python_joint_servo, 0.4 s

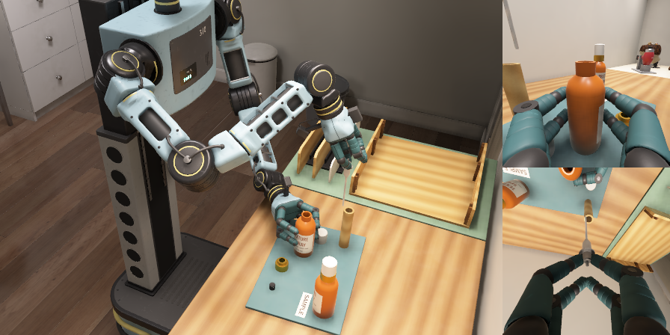R joints 61 24 -48 97 -134 97 124, 582 -85 286, 46 14 -88, -29 96 0, 6, tips 19 -10 130, 19 12 131, -19 5 130, -19 -5 130. L joints 13 2 -56 68 -138 -18 -118, 498 -144 73, 74 -67 0, -67 -74 0, 41, tips 19 28 130, 19 -30 131, -19 -30 131, -19 28 131. Torso joints 698. Base. Camera 770 -1023 953, -35 72 -60, 90 43 0
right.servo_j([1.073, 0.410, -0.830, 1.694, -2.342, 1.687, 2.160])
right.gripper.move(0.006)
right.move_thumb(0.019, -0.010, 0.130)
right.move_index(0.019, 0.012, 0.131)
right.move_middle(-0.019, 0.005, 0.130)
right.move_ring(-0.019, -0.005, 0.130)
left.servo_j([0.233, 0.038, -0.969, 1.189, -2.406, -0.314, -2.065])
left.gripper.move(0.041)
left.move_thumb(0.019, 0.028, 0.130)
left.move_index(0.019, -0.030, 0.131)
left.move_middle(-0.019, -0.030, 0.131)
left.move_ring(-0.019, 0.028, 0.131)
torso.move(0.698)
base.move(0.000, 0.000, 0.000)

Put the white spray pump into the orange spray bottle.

right.servo_j([0.987, 0.656, -0.763, 2.038, -2.223, 1.769, 2.297])
right.gripper.move(0.000)
right.move_thumb(0.019, 0.010, 0.119)
right.move_index(0.019, -0.020, 0.110)
right.move_middle(-0.019, -0.024, 0.109)
right.move_ring(-0.019, 0.024, 0.109)
left.servo_j([0.232, 0.039, -0.967, 1.192, -2.405, -0.311, -2.066])
left.gripper.move(0.027)
left.move_thumb(0.019, 0.005, 0.123)
left.move_index(0.019, 0.006, 0.116)
left.move_middle(-0.019, 0.006, 0.116)
left.move_ring(-0.019, -0.007, 0.115)
